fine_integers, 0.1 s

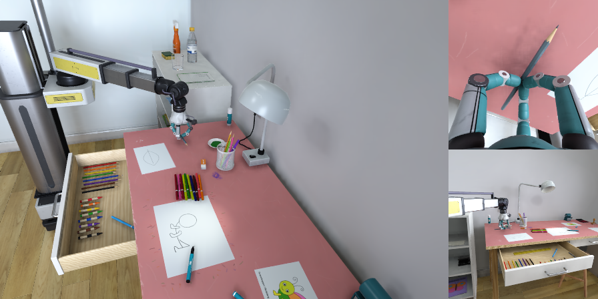R 535 -517 768, 0 -1 -100, -99 -10 0, 4, tips 0 -14 132, 6 4 133, -7 5 133. Camera 283 -1694 1510, 32 76 -56, 94 -35 6
53465,-51655,76776,23251,-21027,77,357,0,-1357,13245,599,444,13299,-682,478,13255

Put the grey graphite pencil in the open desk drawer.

53465,-51659,77108,23251,-21029,73,0,0,-1046,13090,167,85,12948,-299,197,12939
